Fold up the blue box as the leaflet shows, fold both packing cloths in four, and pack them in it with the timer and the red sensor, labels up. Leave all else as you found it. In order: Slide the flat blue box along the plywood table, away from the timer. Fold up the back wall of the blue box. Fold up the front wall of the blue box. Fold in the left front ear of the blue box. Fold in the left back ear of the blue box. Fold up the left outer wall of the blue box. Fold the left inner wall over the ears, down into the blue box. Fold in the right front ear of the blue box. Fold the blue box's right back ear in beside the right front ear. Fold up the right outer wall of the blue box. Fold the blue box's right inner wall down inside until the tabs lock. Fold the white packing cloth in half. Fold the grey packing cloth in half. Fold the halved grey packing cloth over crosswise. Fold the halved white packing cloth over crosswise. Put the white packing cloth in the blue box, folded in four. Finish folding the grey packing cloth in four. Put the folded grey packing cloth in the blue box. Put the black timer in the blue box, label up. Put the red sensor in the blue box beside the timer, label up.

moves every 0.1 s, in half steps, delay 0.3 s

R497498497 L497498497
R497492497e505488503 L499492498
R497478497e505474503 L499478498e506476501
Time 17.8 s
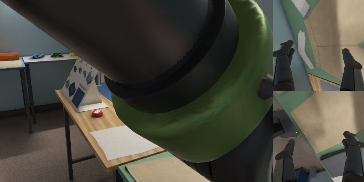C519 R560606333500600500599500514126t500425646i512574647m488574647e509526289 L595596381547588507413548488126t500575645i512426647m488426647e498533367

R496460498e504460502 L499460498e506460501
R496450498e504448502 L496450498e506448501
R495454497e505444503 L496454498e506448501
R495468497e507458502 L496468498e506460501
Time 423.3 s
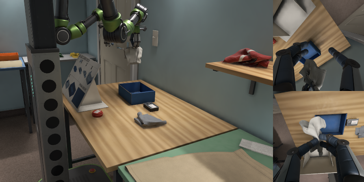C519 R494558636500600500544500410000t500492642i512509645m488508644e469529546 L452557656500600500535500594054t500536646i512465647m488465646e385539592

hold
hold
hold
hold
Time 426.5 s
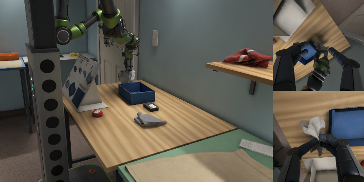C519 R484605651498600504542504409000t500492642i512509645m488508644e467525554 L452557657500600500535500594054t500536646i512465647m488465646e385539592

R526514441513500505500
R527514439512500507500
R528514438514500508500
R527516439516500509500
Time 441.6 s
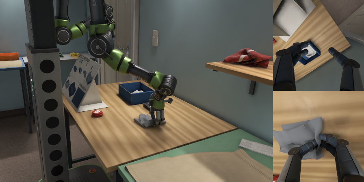C519 R521637513497600504545505411000t500494642i512508645m488508645e456540504 L452557656500600500535500594054t500536646i512465647m488465646e385539592

R495500504t500489502i500508501m500509501
R494498506i500504500m500505500
Rt500492500i500505500m500505500
R494500506t500493500i500504500m500504500
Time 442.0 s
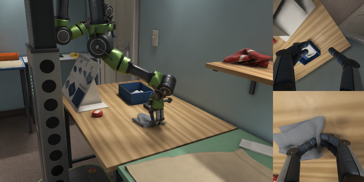C519 R521637514497600504545505411015t500484645i512516647m488515647e455540504 L452557656500600500535500594054t500536646i512465647m488465646e385539592

R494500506t500494500i500504500m500504500
R494500506i500504500m500504500
R495500504t500499500i500504500m500504500
R495500504
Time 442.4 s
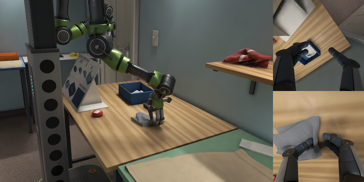C519 R520637515498600504545505411028t500476645i512520646m488521647e454540505 L452557656500600500535500594054t500536646i512465647m488465646e385539592

Rm500503500
hold
hold
R497496501502500501500
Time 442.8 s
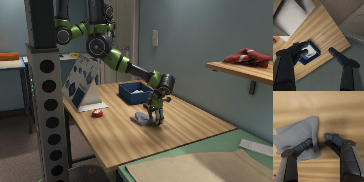C519 R520637516498600504545504411032t500475645i512524646m488524646e454540505 L452557657500600500535500594054t500536646i512465647m488465646e385539592

R498492504t500498500i500503500m500503500
R500490509506500501500
R499490515506500501500t500496500i500504500m500504500
R497492519503500499500i500503500m500502500
R493496521495500497500t500496500i500504500m500503500
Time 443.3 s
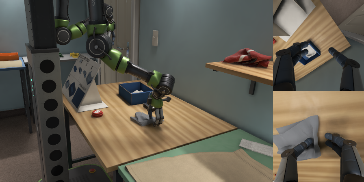C519 R520636517497600505545506411036t500473645i512526646m488527646e454540505 L452557656500600500535500594054t500536646i512465647m488465646e385539592

R491500520489500494500t500497500
R490502518488500493500
R493504512484500491500
R493506508484500491500
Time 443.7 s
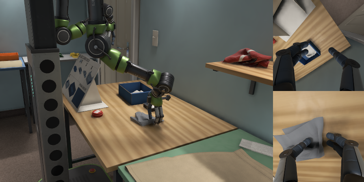C519 R519635520498600504545504411044t500469645i512530646m488530646e452540505 L452557656500600500535500594054t500536646i512465647m488465646e385539592

R495504504486500492500
R496502503491500495500
R496502503495500497500t500504500i500497500m500497500
R495502504496500498500t500503500
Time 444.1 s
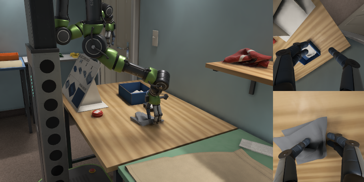C519 R519636522503600495545494411045t500469645i512531646m488531646e448540505 L452557657500600500535500594054t500536646i512465647m488465646e385539592

R495502504496500498500t500504500i500496500m500497500
R495502504t500513497i500490498m500490498
R495502504496500498500t500521493i500483495m500483495
R494502506t500523491i500481494m500481494
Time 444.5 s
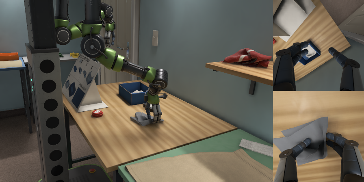C519 R518636522504600492545491411039t500472645i512528646m488528646e447540505 L452557657500600500535500594054t500536646i512465647m488465646e385539592

R496500507496500498500t500517494i500485496m500485496
R494498506496500498500t500508498
R494498506496500498500t500501502i500496501m500496501
R494500506496500498500t500499503i500498501m500499501
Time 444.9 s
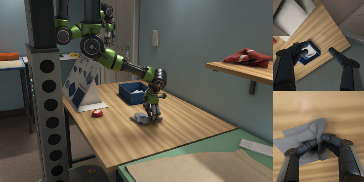C519 R518637524505599490544489411000t500495638i512509642m488509642e446540504 L452557656500600500535500594054t500536646i512465647m488465646e385539592

R495500504496500498500t500497503i500500501m500500501
R496500503498500499500t500496503i500501501m500501501
R497500501509500505500t500496503i500502502m500502502
R499502497519500511500t500496502i500503502m500503502
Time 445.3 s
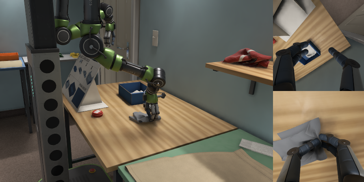C519 R517637524506599488544486411000t500493641i512509644m488509643e445540504 L452557657500600500535500594054t500536646i512465647m488465646e385539592

R500502496526500512500t500497502
R502502496524500511500
Rt500497502m500501501
R498502499507500504500i500501501m500501501
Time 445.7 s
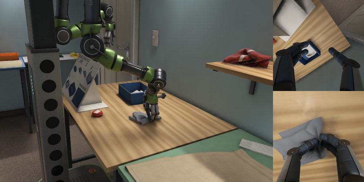C519 R517637524502600496545496411005t500490643i512512645m488511645e448540505 L452557657500600500535500594054t500536646i512465647m488465646e385539592

R497500501t500495501i500503501m500502501
R495502504t500494501i500504500m500504500
R494502506t500488501i500509500m500509500
R494502506498500499500t500493501i500504500m500504500
